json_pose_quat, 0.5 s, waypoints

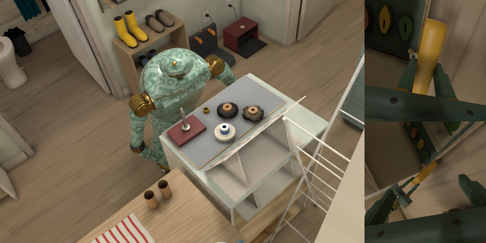R 362 -32 248, 30 77 -57, -21 -53 -82, 110. L 362 257 155, 27 3 -96, -96 -9 -27, 29. Base. Camera 1426 -504 2113, -61 24 -76, 52 84 -15
{"right": {"position": [0.362, -0.032, 0.248], "rotation": [0.455, -0.871, 0.163, -0.085], "gripper": 0.110}, "left": {"position": [0.362, 0.257, 0.155], "rotation": [0.100, -0.733, 0.667, -0.091], "gripper": 0.029}, "base": [0.000, 0.000, 0.000]}

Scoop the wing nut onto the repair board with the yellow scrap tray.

{"left": {"position": [0.371, 0.258, 0.157], "rotation": [0.083, -0.736, 0.668, -0.077], "gripper": 0.019}}
